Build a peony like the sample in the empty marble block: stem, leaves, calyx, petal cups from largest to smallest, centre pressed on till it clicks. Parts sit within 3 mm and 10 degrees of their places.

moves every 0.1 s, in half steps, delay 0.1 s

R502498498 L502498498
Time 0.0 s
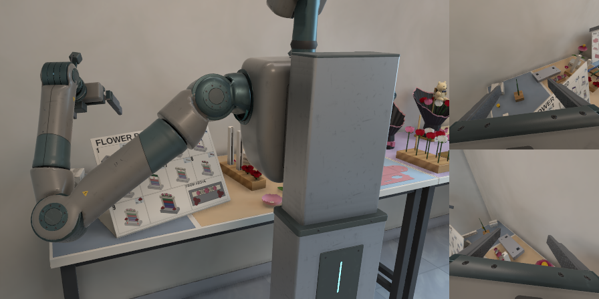C518 R527563646409535522532525591128e636602599 L402566538502552586600491503128e411602435

R502494498 L502494498
R502486498e498488500 L502486498e498488500
R502474498e498476500 L502472498e500474500
R502460498e500460498 L502458498e500460500
R502446498e500448500 L502446498e498448502
R504432499e497438506 L504434499e493436503
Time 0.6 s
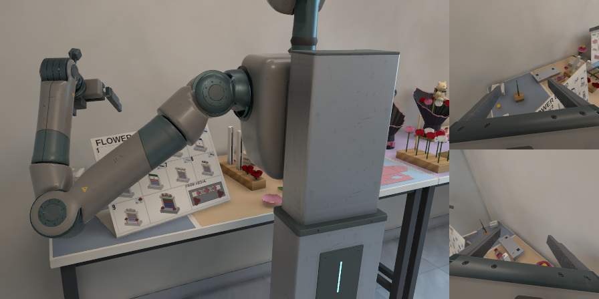C518 R527560646409535522532525591128e636599600 L402563538502552586600491503128e411599435

R502430498e497436506 L502430498e492434503
R502434498e497438504 L502434498e494436501
R502440498e498442502 L502438498e498440500
R502440498e498444500 L502440498e500442500
R504440499e498442500 L502438498e500440500
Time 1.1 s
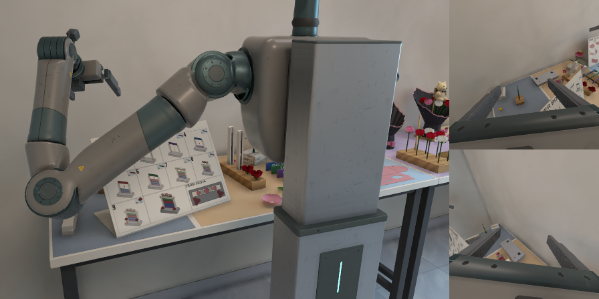C518 R527547646409535522532525591128e635587600 L402551538503552586600491503128e410587436

R502440498e500442500 L502438498e500440500
R502440498e500442500 L502438498e500440500
R502440498e500442500 L502440498e500440500
R502440498e500442500 L502440498e500442500
R504438499e498442502 L502438498e498440502
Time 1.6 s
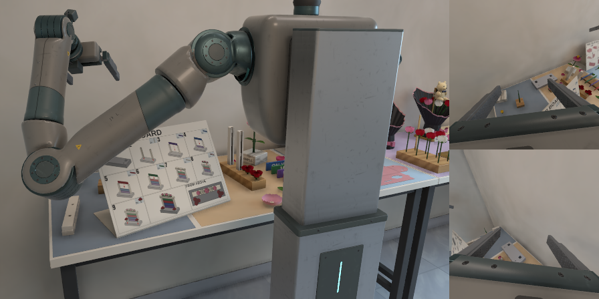C518 R527536646409535522532525591128e635575600 L402539538502552586600491503128e410575436

R504440499e498442500 L504440499e498442502
R502440498e498444500 L504440499e500442502
R502440498e498442500 L504440499e500440500
R502440498e500442500 L502440498e500442500
R502444498e500444498 L502444498e502444500
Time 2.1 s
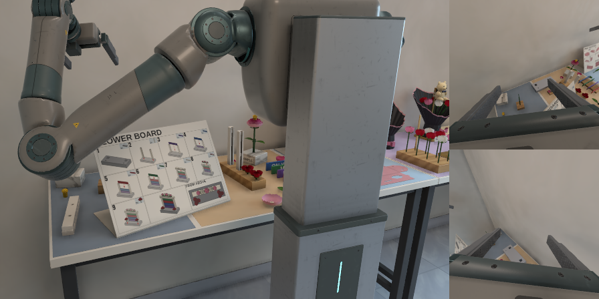C518 R527524646409535522532525591128e635564600 L402528538502552586600491503128e410564436

R502452498e501450494 L502452498e508452499
R502466498e501464494 L502464498e508464499
hold
hold
hold
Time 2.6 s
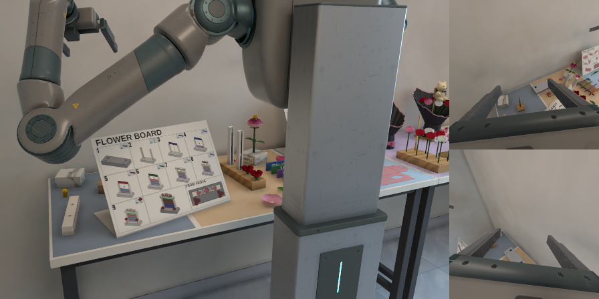C518 R527516646409535522532524591128e636555599 L402519538502552586600491503128e411555435

hold
hold
Le499484480
Le500470460
Le502460446
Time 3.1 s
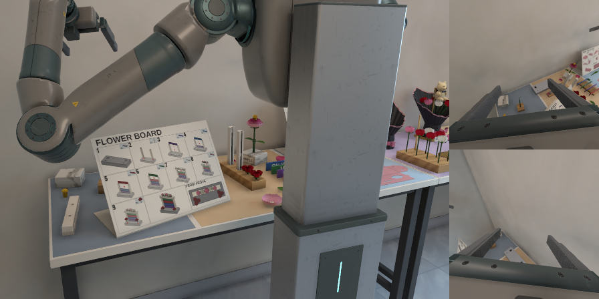C518 R527516647409535522532525591128e636555599 L402519538502552586600490503128e411555435

Le502456444
Le502452446
Le501450448
Le503452450
L504498499e505452452
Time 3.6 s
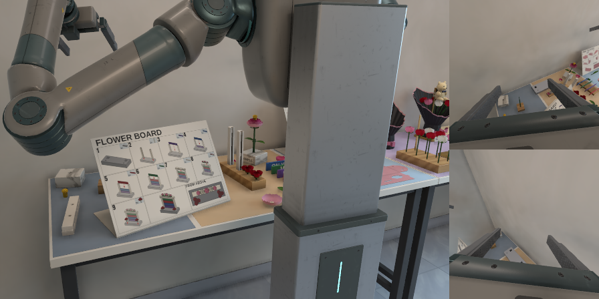C518 R527516646409535522532525591128e636555599 L402519538502552586600491503128e411546424

Le505450454
Le504448456
Le503458464
hold
hold
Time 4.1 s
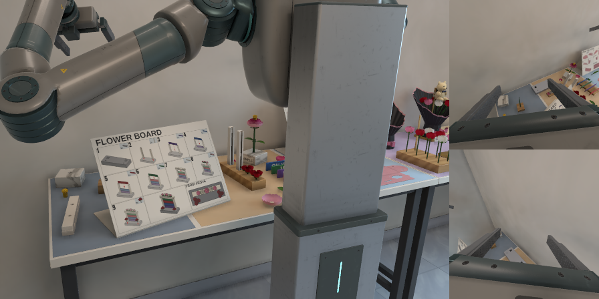C518 R527516646409535522532525591128e636554599 L402519538502552586600491503128e413537415

hold
hold
hold
L499518506498502502460
L494542513498506502460
L488576527493510503460
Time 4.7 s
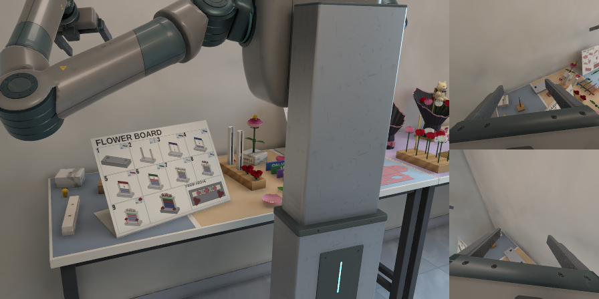C518 R527516646409535522532525591128e636554599 L402520539503552585600491502099e413535414

L481602534491514505460e498504502
L478620541491516507460e491496509
L478628543489518507474
L478632543489518507500
L478632543489516507500
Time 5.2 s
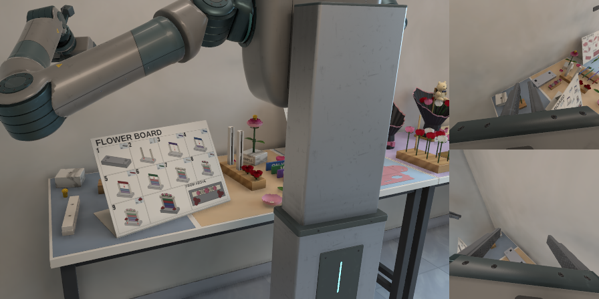C518 R527516647409535523532525591128e636555599 L397541546510557582600494492022e412536415

L478632543489516507500
L478632543489516507500e464484541
L476632543491518507500e459480549
L476632541489518507500
L476632539489516508500
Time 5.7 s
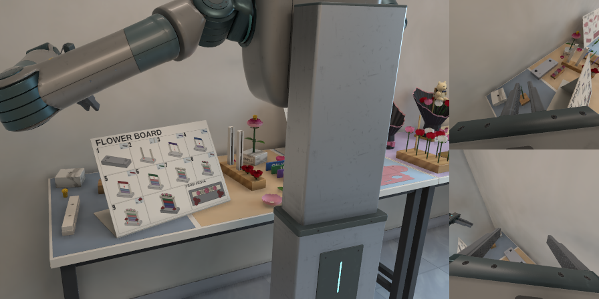C518 R527516647409535523532525591128e636554599 L393568555517563576598496481022e406534422

L477632537489516508500
L482634530489516508500
L485632522491516507500
L490620513491514507500
L495602507493512505500
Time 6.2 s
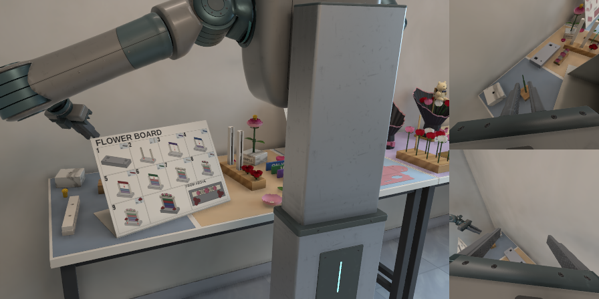C518 R527516647409535523532525591128e636555599 L388595562523569569595499469022e399533435

L500576502493510505500
L502554500495508503500
L504532499
R504498499
hold
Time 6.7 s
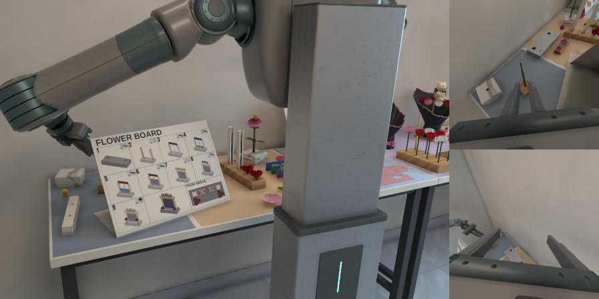C518 R527516646409535523532525591128e636555599 L388609563525572565593500464022e399540441

L502498498
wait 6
L502496498
L503494496
hold
L505494497
hold
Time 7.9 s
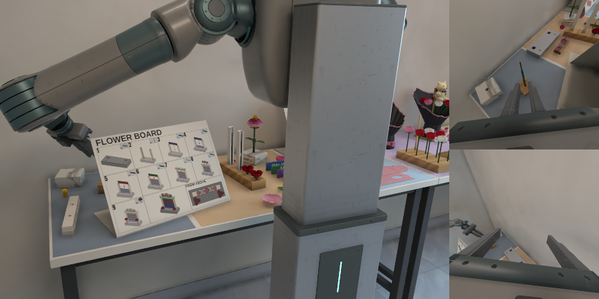C518 R527516647409535522532525591128e636555599 L388609563525572565593500464022e399540441

hold
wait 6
L506516515
L512538532
L519558551
L525564564
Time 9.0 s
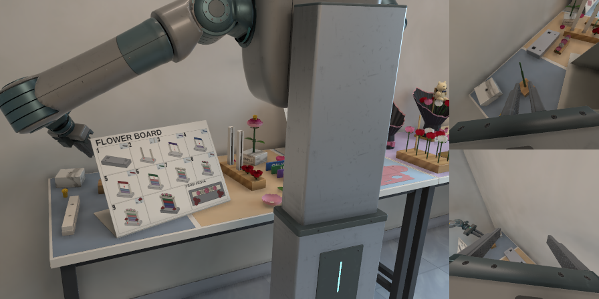C518 R527516646409535523532524591128e636555599 L389611565525572565593500464022e399542443

L527552564
L524536556500500502496
L517520539
L511508522
L507502509500498500496
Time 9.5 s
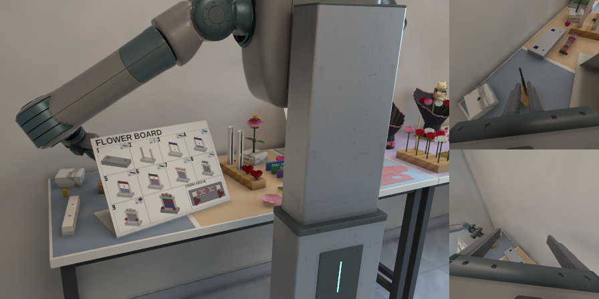C518 R527516647409535522532525591128e636554600 L393621576525572565593500463018e402553454

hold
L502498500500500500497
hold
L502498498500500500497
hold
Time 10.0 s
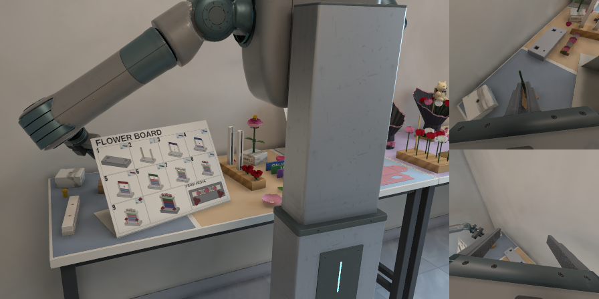C518 R527516647409535522532525591128e636555599 L393621578525572565593500464011e402553455

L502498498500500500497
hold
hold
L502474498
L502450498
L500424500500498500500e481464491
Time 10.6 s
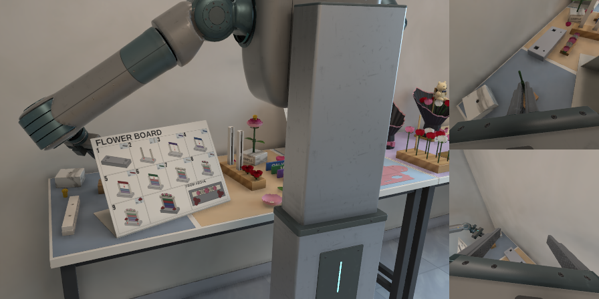C518 R527516647409535522532525591128e636555599 L393621578525572565593500464006e402553455

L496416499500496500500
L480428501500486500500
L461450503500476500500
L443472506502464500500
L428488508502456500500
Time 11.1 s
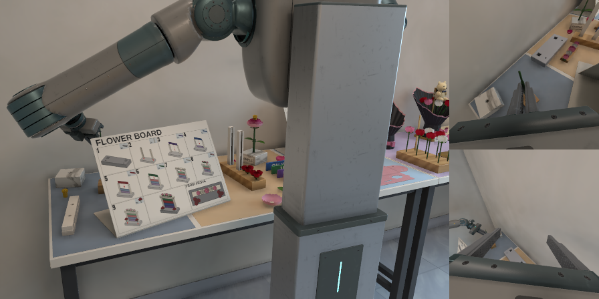C518 R527516646409535522532525591128e636554599 L390608578521572566595500470006e398545452

L422498509502452500500
L420500507500450500500
L426502506500454502500
L437500505500460502500
L451500503500468502500
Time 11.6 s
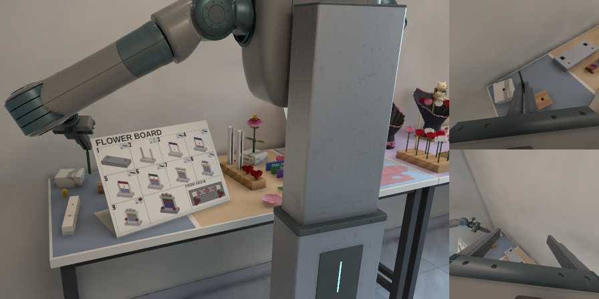C518 R527516647409535522532525591128e636554599 L376607580501572569600499500006e398545452

L465498501500478502500
L480498499500486500500
hold
hold
hold
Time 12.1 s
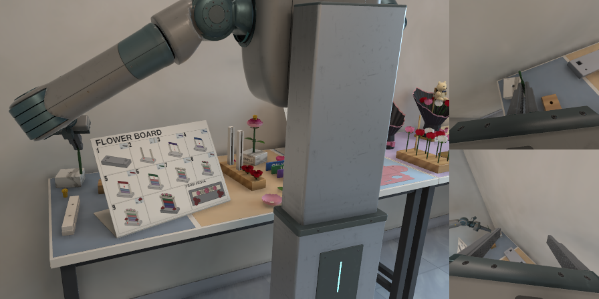C518 R527516647409535522532525591128e636554599 L368608580490572568599500515006e399548453

hold
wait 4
L488498512
L470500528
L449502545
L437502558
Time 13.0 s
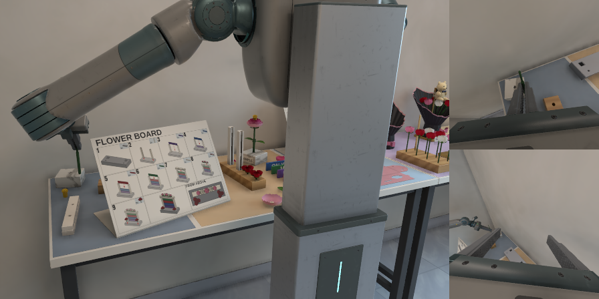C518 R527516646409535523532524591128e636554599 L365608583490572569599499515006e399548455

L435502557
L444502551
L458500538
L472500526
L484502514
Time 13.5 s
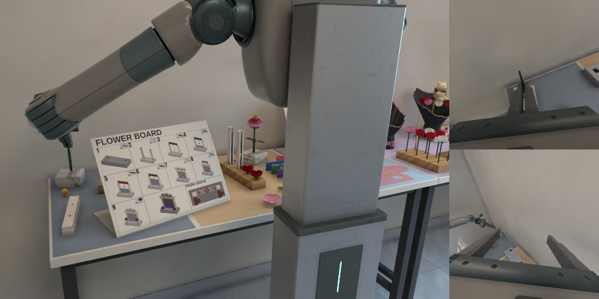C518 R527516647409535522532525591128e636554599 L354609593490572568599499515006e399552469

L493506505
L498512502
L502518500
L502518498
L502518498
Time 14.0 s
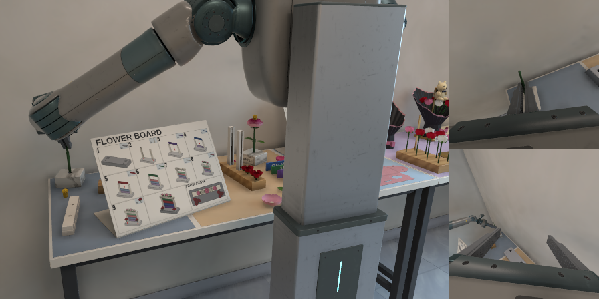C518 R527516647409535522532525591128e636554599 L352612594490572568599499515006e399553473

L502512498500500502500
L502506498
hold
hold
L502512498
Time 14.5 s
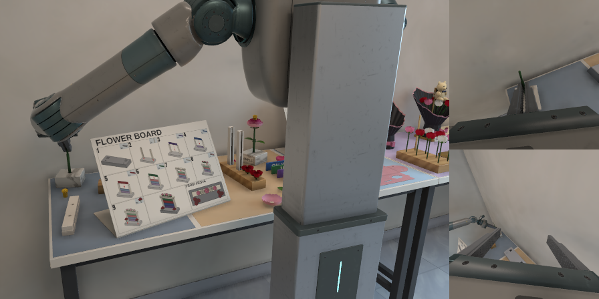C518 R527516647409535522532525591128e636554599 L352614594489572568599500515006e400554474

L502528498
L504538499
L504536499
L504522499
L502510498
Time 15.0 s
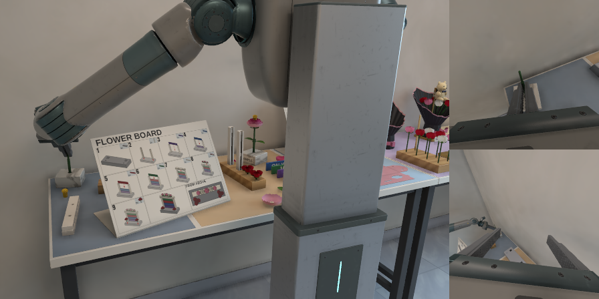C518 R527516647409535522532525591128e636554599 L352620594489572568599500515006e402556475

hold
hold
hold
L502498498500500500524
hold
hold
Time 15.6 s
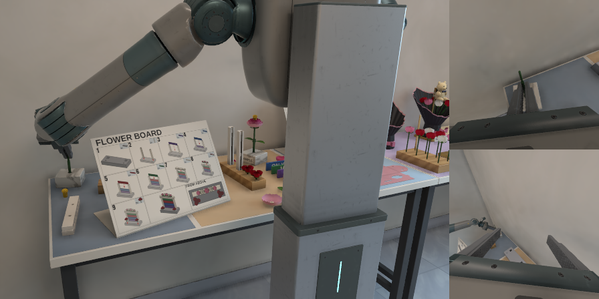C518 R527516647409535522532525591128e636554599 L352621594489572568599500515020e402557475

hold
L503494496
L505484479
L512472459
L528458445500504500500e490478432
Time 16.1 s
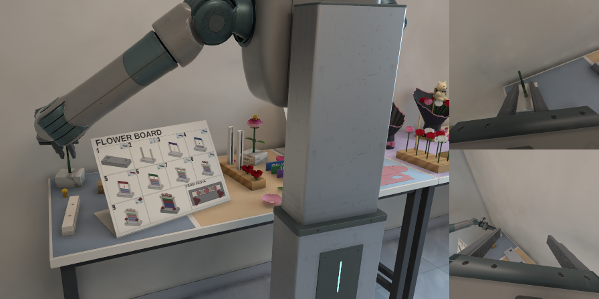C518 R527516647409535522532525591128e636554599 L353621594489572568599500515030e402557475

L550446445500508500500
L581436455500516500500
L609428469500522500500
L628424478498526502500
L638422481498528502500
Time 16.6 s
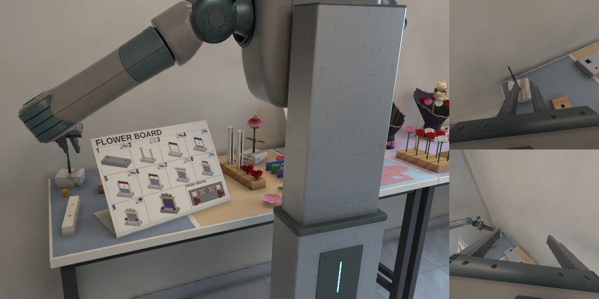C518 R527516646409535522532524591128e636554599 L363611584493572569600500509030e399550460

L640422482498528500500
L636424481498528500500
L626430484498526500500
L609440485498522500500
L584452490498518500500
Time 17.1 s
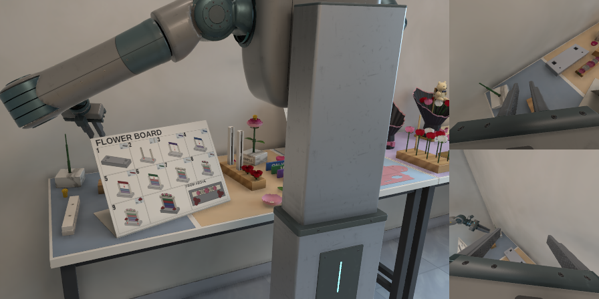C518 R527516647409535522532525591128e636555599 L389596581504573568600502492030e396540451

L562466491
L537478493500508500500
hold
hold
hold
